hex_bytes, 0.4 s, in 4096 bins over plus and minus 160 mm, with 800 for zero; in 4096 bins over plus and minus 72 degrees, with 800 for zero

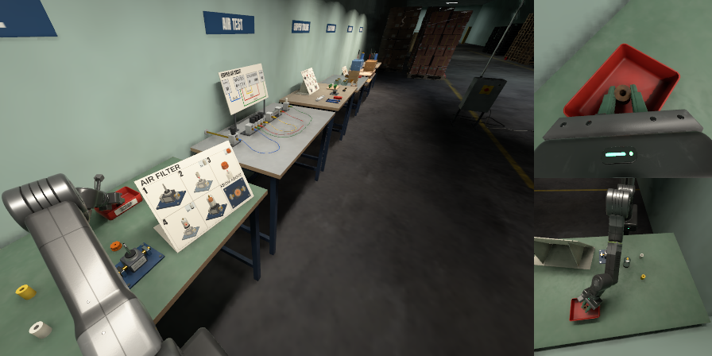R -697 647 714, -14 70 70, 98 0 20, 25. Base. Camera 677, 0 58 81, 100 0 0

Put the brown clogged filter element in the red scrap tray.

8067FF7FD8047F5801942800800800
